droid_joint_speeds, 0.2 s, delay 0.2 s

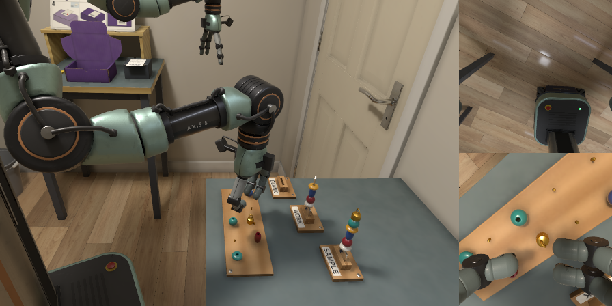R joints 4 33 93 33 -96 -29, 437 -417 72, 0 1 -100, 86 52 0, 26, tips 0 -22 130, 12 21 131, -12 21 131. L joints 52 0 53 0 -105 90, 657 237 208, 0 0 -100, 0 -100 0, 126, tips 0 75 145, 12 -74 147, -12 -74 147. Torso joints 864. Base. Camera 154 -836 502, 42 74 -52, 88 -46 4

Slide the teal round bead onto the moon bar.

[-0.11, -0.01, 0.04, -0.03, 0.07, -0.09, 0.80, 0.000, 0.000, 0.000, 0.000, 0.000, 0.000, 0.000, 0.000, 0.000, 0.01, 0.00, -0.01, 0.00, 0.01, 0.00, 0.00, 0.000, 0.000, 0.000, 0.000, 0.000, 0.000, 0.000, 0.000, 0.000, 0.000, 0.000, 0.000, 0.00]
